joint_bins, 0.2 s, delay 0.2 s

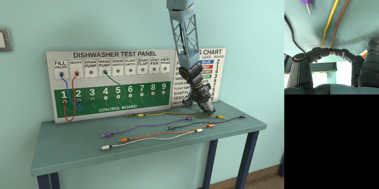R joints -15 73 -35 104 13 16 12, 608 -273 18, -13 -49 -86, 92 -38 8, 5, tips 0 -17 158, 30 114 166, 0 12 160, -30 101 174. Torso joints 705. Camera 118 626 450, 70 -62 -34, -66 -75 3

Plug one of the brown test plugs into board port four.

127 126 127 130 128 129 128 0 128 123 131 128 124 131 128 135 134 128 125 129 128
